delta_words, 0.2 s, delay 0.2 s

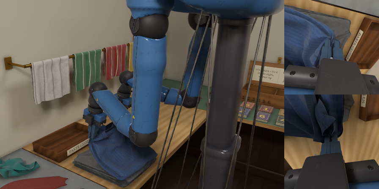R -105 580 1287, -16 98 9, -86 -19 48, 3. L -214 581 1090, -17 98 9, -86 -19 48, 7. Base. Camera 769, 1 33 94, 100 -2 0

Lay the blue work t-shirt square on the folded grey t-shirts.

R left 21 down 29 away 14 tipnear 3 ccw 1 tipright 7 close 3 L left 20 down 28 away 13 tipnear 3 ccw 1 tipright 7 close 1 B500500500
